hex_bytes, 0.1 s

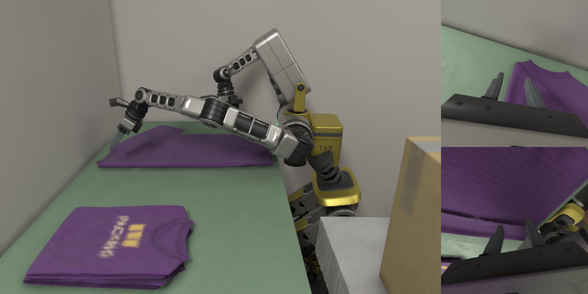R 48 463 1384, 22 92 -32, 83 0 56, 45. L -397 463 1192, -61 79 -3, -3 1 100, 45. Base. Camera 1371, -1 38 92, 100 2 0

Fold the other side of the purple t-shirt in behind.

80080080080080080097B80080080080080080097C800800736
